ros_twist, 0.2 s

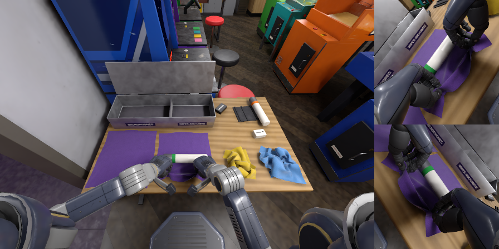R 323 -56 29, -2 -1 -100, 90 43 -2, 0, tips 15 49 120, 21 60 125, 5 57 123, -12 55 122, -28 56 109. L 324 93 30, -3 1 -100, -91 41 4, 0, tips 16 -46 122, 21 -58 126, 4 -54 124, -13 -51 121, -27 -53 109. Base. Head 0 52. Camera 107 1 659, 61 0 -79, 0 -100 0

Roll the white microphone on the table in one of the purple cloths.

right_twist: {linear: {x: 0.021, y: -0.004, z: 0.046}, angular: {x: -0.05, y: 0.09, z: 0.00}}
right_gripper: {position: 0.000}
right_thumb: {thumb_x: 0.000, thumb_y: 0.000, thumb_z: 0.000}
right_index: {index_x: 0.000, index_y: 0.000, index_z: 0.000}
right_middle: {middle_x: 0.000, middle_y: 0.000, middle_z: 0.000}
right_ring: {ring_x: 0.000, ring_y: 0.000, ring_z: 0.000}
right_little: {little_x: 0.000, little_y: 0.000, little_z: 0.000}
left_twist: {linear: {x: 0.020, y: 0.005, z: 0.047}, angular: {x: 0.03, y: 0.08, z: 0.00}}
left_gripper: {position: 0.000}
left_thumb: {thumb_x: 0.000, thumb_y: 0.000, thumb_z: 0.000}
left_index: {index_x: 0.000, index_y: 0.000, index_z: 0.000}
left_middle: {middle_x: 0.000, middle_y: 0.000, middle_z: 0.000}
left_ring: {ring_x: 0.000, ring_y: 0.000, ring_z: 0.000}
left_little: {little_x: 0.000, little_y: 0.000, little_z: 0.000}
cmd_vel: {linear: {x: 0.000, y: 0.000}, angular: {z: 0.00}}
head: {pan: 0.00, tilt: 0.00}
